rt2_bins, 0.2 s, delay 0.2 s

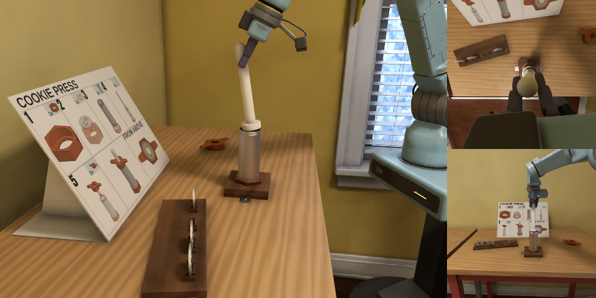R 677 113 1160, 42 -12 -90, -25 -97 1, 21. Base. Camera 918 922 1256, -23 -92 -33, -97 24 0

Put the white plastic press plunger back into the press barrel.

0 121 130 127 125 115 128 255 128 128 128
